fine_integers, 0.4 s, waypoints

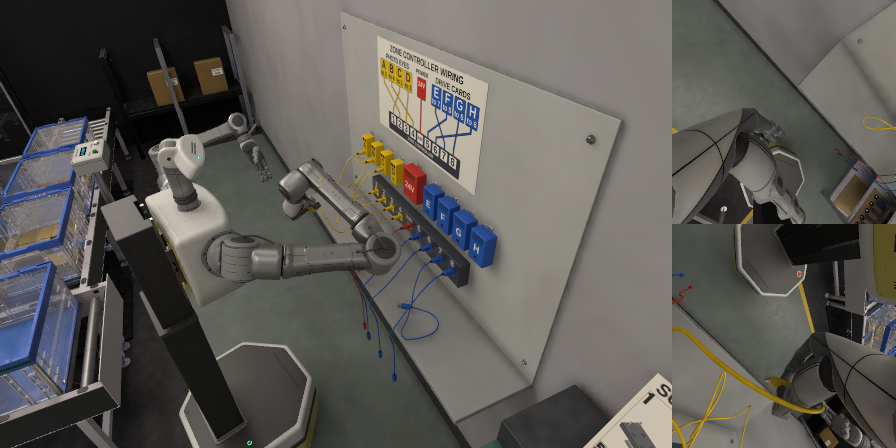R 435 -8 1023, 79 42 -45, -60 35 -72, 0, tips 18 40 121, 19 62 123, 7 48 68, -12 46 60. L 463 408 990, -24 -89 -38, -37 -28 89, 104, tips 9 10 133, 25 -112 135, 6 -113 135, -11 -113 131. Base. Camera -129 -1095 1856, 42 68 -60, 81 -58 -10
43481,-842,102330,-13489,15496,-2809,0,1793,3954,12134,1886,6202,12329,703,4833,6798,-1158,4621,6032,46313,40804,99002,18863,-5323,234,10370,876,995,13308,2486,-11242,13486,647,-11264,13529,-1136,-11322,13130,0,0,0

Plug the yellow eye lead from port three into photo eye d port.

44395,-3044,109142,-16384,13196,-4059,0,1967,6025,11234,2296,4091,11011,702,4809,6797,-1161,4626,6030,46349,40718,99028,18871,-5323,236,10370,877,991,13309,2491,-11246,13485,651,-11255,13531,-1137,-11323,13129,30,-4,-5
